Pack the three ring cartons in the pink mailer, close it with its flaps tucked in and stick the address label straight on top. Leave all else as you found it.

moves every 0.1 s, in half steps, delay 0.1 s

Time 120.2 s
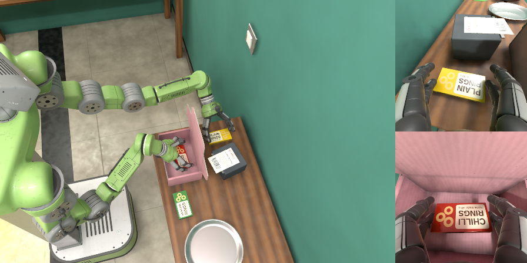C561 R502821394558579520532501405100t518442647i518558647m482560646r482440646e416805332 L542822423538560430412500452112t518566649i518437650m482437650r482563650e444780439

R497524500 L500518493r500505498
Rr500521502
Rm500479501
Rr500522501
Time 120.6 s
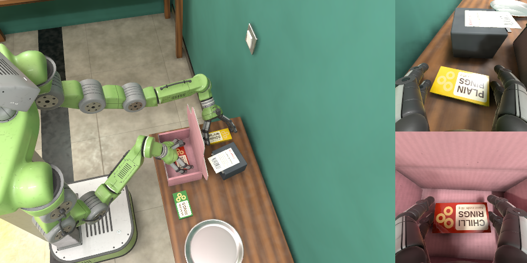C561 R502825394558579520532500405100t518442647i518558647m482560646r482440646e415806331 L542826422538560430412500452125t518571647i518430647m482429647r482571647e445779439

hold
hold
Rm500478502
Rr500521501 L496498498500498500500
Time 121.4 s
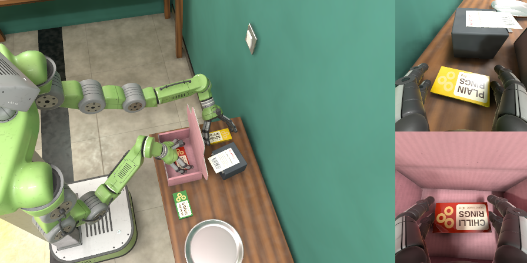C561 R502825394558579520532500405100t518442647i518558647m482559646r482443647e415806331 L543825422539560430413500451125t518571647i518429647m482429647r482571647e445779439

Rm500477501
hold
hold
Rr500519501
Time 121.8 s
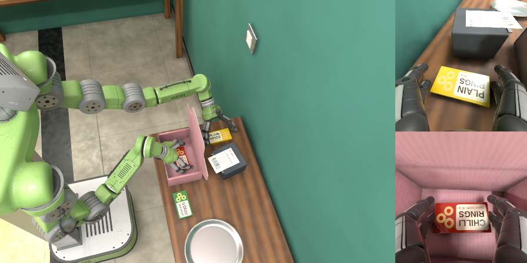C561 R502825394558579520532500405100t518442647i518558647m482558646r482443647e415806331 L543825422539560430413500451125t518571647i518429647m482429647r482571647e445779439

Rt500497500i500503500m500481502r500516502 Lt500497500i500503500m500502500r500498500
Rt500492500i500509500m500487504r500509504 Lt500491500i500508500m500508500r500492500
Rt500487500i500514500m500495506r500500505 Lt500488500i500512500m500512500r500489500
Rm500498505r500497504 L494498499t500494500i500501500m500502500r500498500
Rt500494500m500501503r500496502 Lt500498501i500507502m500506502r500493502
R502508499t500498500m500504501r500495500 L496498498t500493502i500515503m500516503r500483503
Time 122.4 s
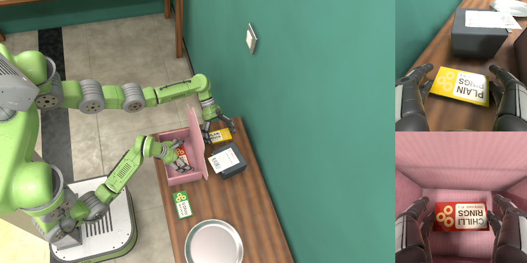C561 R501824394558579520532500405125t518430647i518571647m482557651r482440650e415806331 L542825422539560430413500451105t518560647i518439647m482437647r482564647e445779439

Rm500507499r500494499 Lt500484502i500529502m500529502r500471502
Rm500509498r500492497 Lt500484501i500525500m500528501r500471501
Rm500511497r500493497
Rm500513496r500495497 Lt500497500i500505500m500525502r500473502
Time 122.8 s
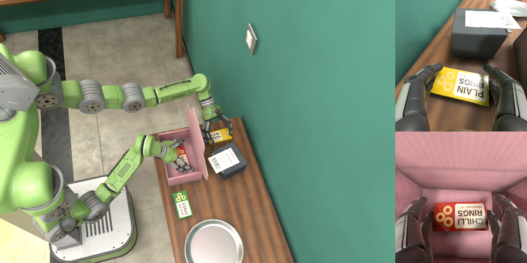C561 R501824395558579519532500405126t518428647i518572647m482560651r482433650e415806331 L542825422539560430413500451070t518548649i518461649m482440648r482562648e445779439

R498502497m500512495r500497498 L494494499t500513498i500477498m500502499r500496499
R497480495m500509496 L492472506r500495499
R495452496m500504497 L486450515m500504498r500494498
R493436497m500499500e520488518 L473452531502498499500t500504499r500493499
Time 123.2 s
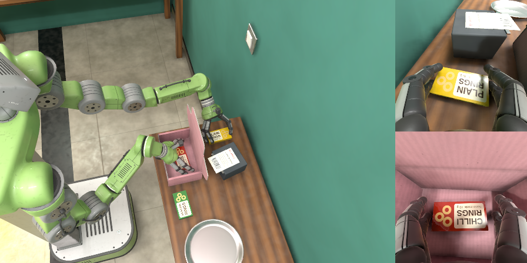C561 R502823394558579520532500405126t518428647i518572647m482573647r482429647e415806331 L542823423539560430413500451087t518554648i518451648m482438647r482562646e444780439

R490432497e523488523 L462470549502494499500m500507500r500492500
R493430493500498500500 L448492569503490500500m500508501r500491501
R494434487500494500500 L435508581503486500500
R494448475502486499500 L418508581504482502500m500510502r500490502
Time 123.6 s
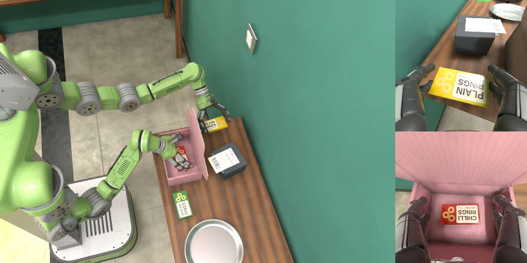C561 R500809393558579521533501406126t518428647i518572647m482573647r482428647e418803334 L535816433542562434415501447099t518558647i518443647m482438645r482562645e438785442

R494464460503480500500 L405494570502476503500
R497480443504472499500 L396478544502472506500m500511502r500489502
R500490434506466501500 L394466516503468508500m500512502r500488502
R499498427507462500500 L396454488503464510500m500513503e422546460
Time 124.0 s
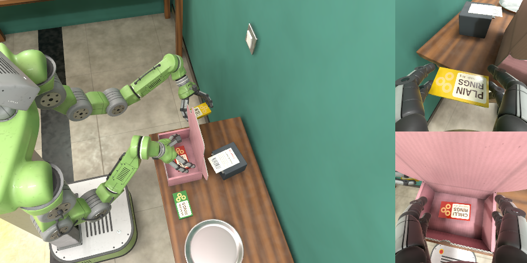C561 R499800386554578531547502412126t518428647i518572647m482572647r482428647e418801330 L515816449552564444426501432099t518558647i518443647m482438645r482561645e420797442

R498500425509460499500 L400446463501462512500r500487503
R499506427510460500500 L415444435501460512500m500514503r500486503
R499508427510462497500 L431444414501460512500m500515502
R498512425513464494500 L451450397499462513500r500485502
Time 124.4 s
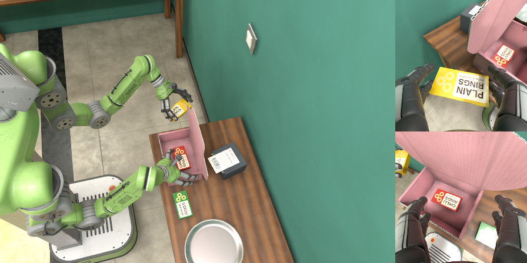C561 R499800370542575551571507430126t518428647i518572647m482572647r482428647e415802322 L495805442562569463450498413099t518558647i518443647m482438646r482562646e402805430

R496518425513464491500 L471460386500464514500m500516502r500484502
R498524425512462489500 L496476380503468510500r500483502e505494455
R502528427511464487500 L517490380503472508500m500517502e524496461
R506530432511466487500 L535502384505476507500r500482502e540494459
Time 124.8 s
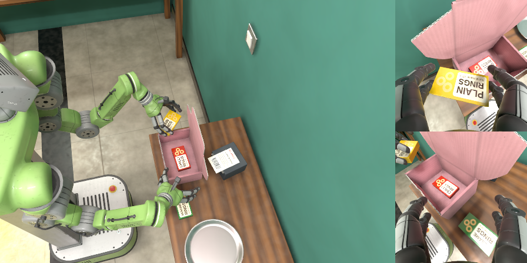C561 R499804354530567568588507453126t518428647i518572647m482572647r482428647e414803318 L488796419563575482477497403099t518558647i518442647m482439646r482562646e396805418

R509532440509468489500 L545512394503482505500m500518502r500481502e547492459
R510532449507472490500 L541516412504486502500e542492463
R510528459504478492500 L531512436504490502500m500519501r500480501e534494471
R505516477502488496500 L514506465m500520501e521496485
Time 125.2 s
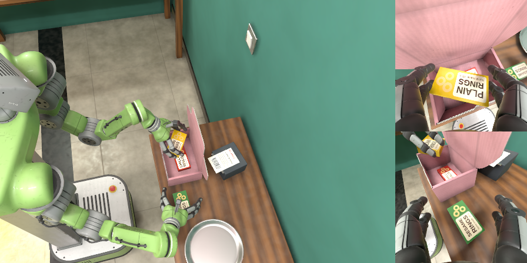C561 R501810341518559579597502476126t518428647i518572647m482572647r482428647e421803313 L498798397562579495492500400099t518558647i518442647m482439646r482561646e404803409

Lr500479501e508498497
Lm500521501
L497498502499500498500r500478501
Lm500522501r500477501
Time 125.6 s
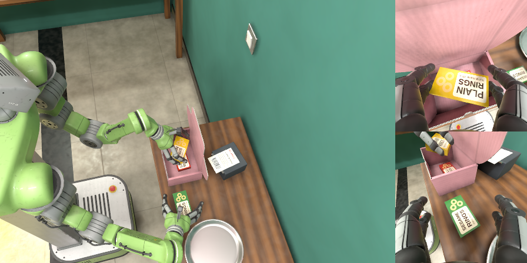C561 R502812338515558580598500482126t518428647i518572647m482572647r482428647e423802312 L500799392561579497494501400099t518558647i518442647m482439646r482561646e406803407

R497500500
Lm500523501r500476501
hold
L500500503m500524501r500475501
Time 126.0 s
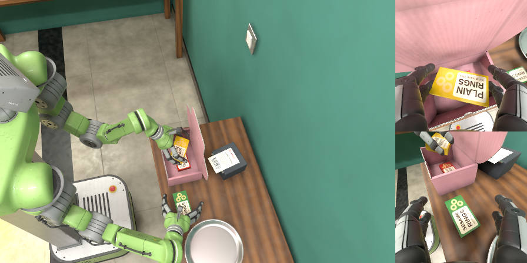C561 R502813338515558580598500482126t518428647i518572647m482572647r482428647e423802312 L500799392562579497494500400099t518558647i518442647m482439646r482561646e406803407

hold
L500500503m500525501r500474501
L498500501m500526501
Lr500473500
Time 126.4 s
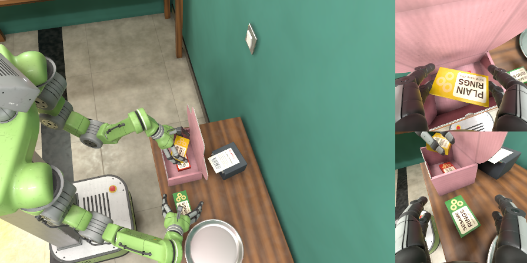C561 R502812338515558580598500482126t518428647i518572647m482572647r482428647e423802312 L500799393562579497494500400099t518558647i518442647m482439646r482561646e406803407

Lm500527501
Lr500472500
R498506504t500505500i500495500m500495500r500505500 L498512501m500528501
R499518508t500511500i500489500m500489500r500511500 L500534500r500472500
R498526511t500511500i500489500m500489500r500511500 L501554502m500529501r500471500
R499530513t500509499i500489499m500490499r500511499 L501566502
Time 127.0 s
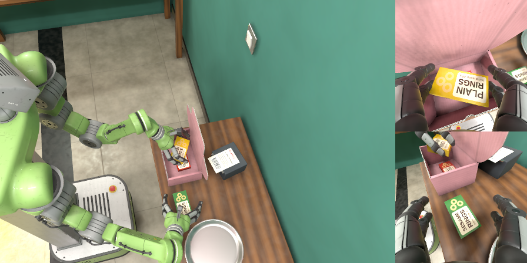C561 R502814339515558580598500482118t518433647i518567647m482567647r482433647e423803312 L501803393562579497495500400099t518558647i518442647m482439646r482560646e405804408

R499530513t500506500i500489500m500490500r500511500 L501564502498502501500m500530501r500470500
R499528513498500501500t500505500i500489500m500489500r500511500 L500550500
R498528514t500505500i500495500m500495500r500505500 L497538500m500531501
R499526513499500498500t500507500i500496500m500496500r500504500 L496534501r500469500
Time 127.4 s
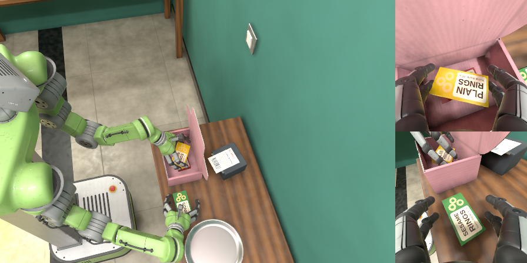C561 R502821342514559580598501482094t518443647i518553647m482554647r482447647e421805313 L501816393561579496494500400099t518558647i518442647m482439646r482560646e400808409

R499520508t500503500i500499500m500499500r500501500 L496526501m500532500
Ri500491500m500491500r500510500 Lr500468500
Rt500499500i500498500m500498500r500501500 Lm500533500
Rt500502500r500501500 Lr500467500
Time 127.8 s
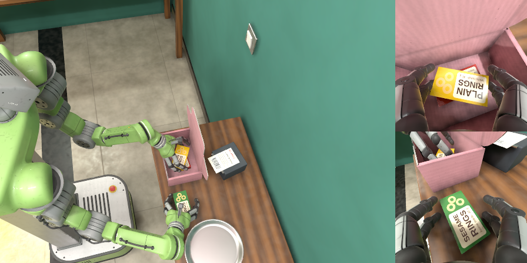C561 R502825344515559579598500482085t518448647i518549647m482550647r482451647e420807314 L501821393561579496494500400099t518558647i518442647m482440646r482560646e397810410

Rt500509500i500492500m500491500r500508500 Lm500533500
Rt500504500i500502500m500501500r500498500 Lm500534500
Ri500498500m500498500r500502500 Lt500504500i500496500m500531502r500470502
Rt500504500i500496500m500495500r500505500 Lt500509500i500490500m500525504r500476504
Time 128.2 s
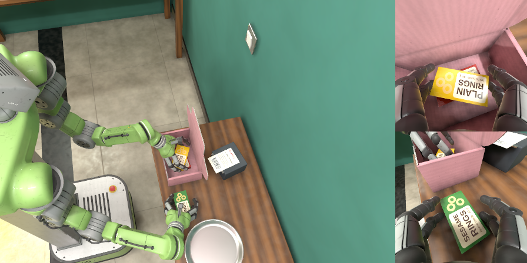C561 R502825344515559579598500482074t518454647i518543647m482544647r482456647e420807314 L501821393561579496494500400099t518558647i518442647m482440646r482560646e397810410

Rt500510500i500488500m500489500r500512500 Lt500512500i500486500m500519507r500482507
Rt500511500m500488500 Lt500509500m500516507r500484507
Rt500511500i500495500m500495500r500500499 Lt500506500m500514506r500486506
Rt500505500i500496500m500502500r500498500 Lm500512504r500487504
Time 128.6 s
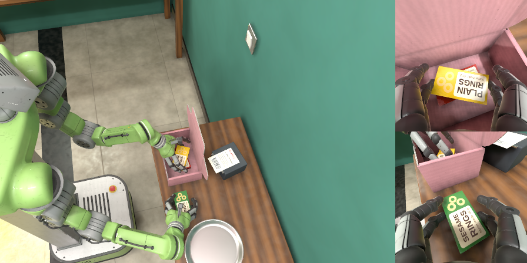C561 R502825344515559579598500482059t518461647i518536647m482539647r482462647e420807314 L501821393561579496494500400124t518570647i518429647m482439650r482562650e397810410

Rt500501499i500498499m500498499r500502499 L500504500m500510503r500489503
Rt500503499i500491498m500491498r500511499 Lm500508502r500491502
Rt500511497i500482496m500480496r500521496 Lm500506501r500493501
Rt500517496i500475493m500472493r500529493 Lm500504500r500495500
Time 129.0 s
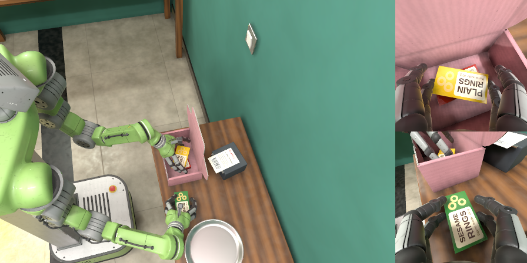C561 R502825344515559579598500482050t518466646i518532646m482537646r482462646e420807314 L501820393561579496493500400126t518572647i518428647m482438651r482562651e397810410

Rt500513497i500482495m500475494r500526494 Lm500502500r500497500
Rt500492502i500513503m500496500r500505500 Lm500501499r500499499
Rm500496501r500506501 Lm500499499r500501499
Ri500519505m500495501r500507500 Lm500497499r500502499
